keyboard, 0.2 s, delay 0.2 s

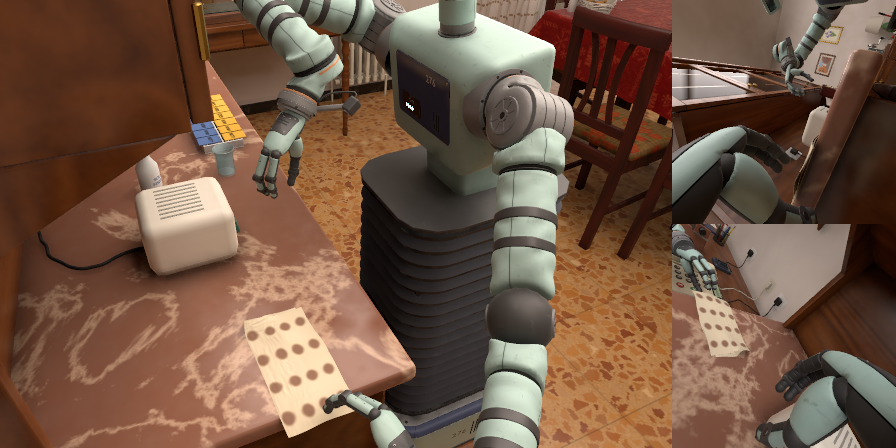R -90 444 692, -6 99 -8, -57 -10 -82, 36, tips 13 15 105, 18 64 105, 3 64 105. L 7 581 347, -74 53 41, 25 78 -57, 50, tips 13 -8 104, 18 -70 105, 3 -70 106. Camera 584, 0 60 80, 100 0 0

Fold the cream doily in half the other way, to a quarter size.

L> a6 w14
